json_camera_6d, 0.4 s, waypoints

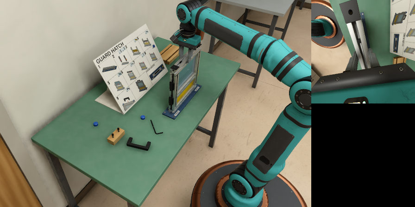R 134 -204 1258, 0 73 68, -84 -37 39, 30. Camera 977, 0 -73 -68
{"arm": {"position": [0.134, -0.204, 1.258], "rotation": [-0.540, 0.574, -0.616, -0.842, -0.372, 0.391], "gripper": 0.030}}

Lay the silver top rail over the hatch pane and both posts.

{"arm": {"position": [0.134, -0.202, 1.260], "rotation": [-0.540, 0.575, -0.615, -0.842, -0.371, 0.392], "gripper": 0.000}}
